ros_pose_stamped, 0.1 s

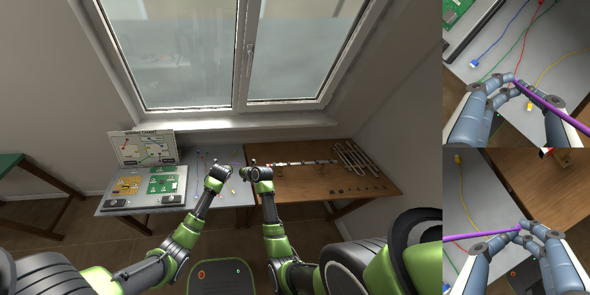R 551 -197 901, 33 -22 -92, -51 -86 2, 0, tips 0 -5 143, 12 13 148, -12 -2 142. L 568 -24 900, 30 27 -92, 58 -81 -4, 0, tips 0 7 143, 12 -11 146, -12 2 142. Base. Camera 112 -7 1668, 67 -5 -74, -7 -100 0
right_pose: {position: {x: 0.5507, y: -0.1970, z: 0.9006}, orientation: {x: 0.946, y: -0.254, z: 0.189, w: 0.064}}
right_gripper: {position: 0.0000}
right_thumb: {thumb_x: 0.0000, thumb_y: -0.0047, thumb_z: 0.1434}
right_index: {index_x: 0.0115, index_y: 0.0129, index_z: 0.1484}
right_middle: {middle_x: -0.0115, middle_y: -0.0023, middle_z: 0.1419}
left_pose: {position: {x: 0.5684, y: -0.0235, z: 0.8996}, orientation: {x: -0.933, y: -0.296, z: -0.189, w: 0.083}}
left_gripper: {position: 0.0000}
left_thumb: {thumb_x: 0.0000, thumb_y: 0.0070, thumb_z: 0.1435}
left_index: {index_x: 0.0115, index_y: -0.0112, index_z: 0.1464}
left_middle: {middle_x: -0.0115, middle_y: 0.0025, middle_z: 0.1417}
base: {forward: 0.0000, left: 0.0000, turn_left: 0.000}

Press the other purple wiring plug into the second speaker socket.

right_thumb: {thumb_x: 0.0000, thumb_y: 0.0216, thumb_z: 0.1262}
right_index: {index_x: 0.0115, index_y: -0.0176, index_z: 0.1325}
right_middle: {middle_x: -0.0115, middle_y: -0.0139, middle_z: 0.1341}
left_pose: {position: {x: 0.5684, y: -0.0237, z: 0.8996}, orientation: {x: -0.933, y: -0.296, z: -0.189, w: 0.083}}
left_thumb: {thumb_x: 0.0000, thumb_y: -0.0137, thumb_z: 0.1327}
left_index: {index_x: 0.0115, index_y: 0.0194, index_z: 0.1284}
left_middle: {middle_x: -0.0115, middle_y: 0.0142, middle_z: 0.1343}
base: {forward: 0.0000, left: 0.0008, turn_left: 0.000}
